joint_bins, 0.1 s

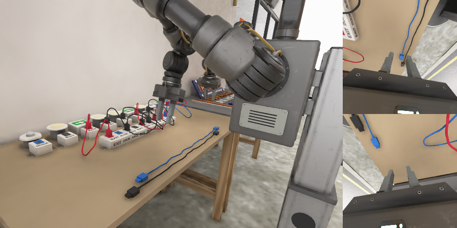R joints 127 37 -129 129 -76 12 82, 425 -343 170, 1 -26 -97, 100 1 1, 34. L joints 127 11 -120 135 -64 19 114, 371 185 170, 0 26 -97, -100 0 0, 34. Torso joints 743. Base. Camera -41 756 400, 53 -80 -28, -82 -57 7

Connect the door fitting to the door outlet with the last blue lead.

120 108 125 135 128 126 153 80 121 122 119 133 122 120 135 80 129 128 128 128
